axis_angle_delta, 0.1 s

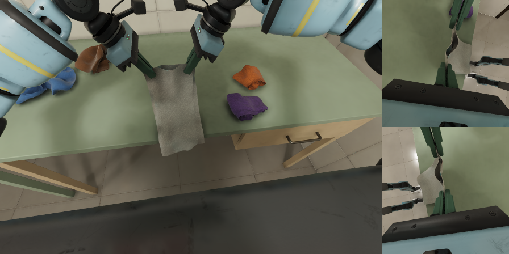R 571 -56 986, 3 46 -89, 100 1 4, 3. L 572 52 983, 3 -48 -88, -100 -1 -4, 3. Base. Head -8 58. Camera 187 -10 1283, 52 -7 -85, -14 -99 0

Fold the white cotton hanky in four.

right position: 0.5 -0.1 -1.6; rotation: -0.14 -0.99 0.00 2.0; gripper: 0.6
left position: 0.5 0.0 -1.6; rotation: 0.10 -0.99 0.00 2.1; gripper: 0.5
base: 0.0 0.0 0.0
head: 0.1 -0.1
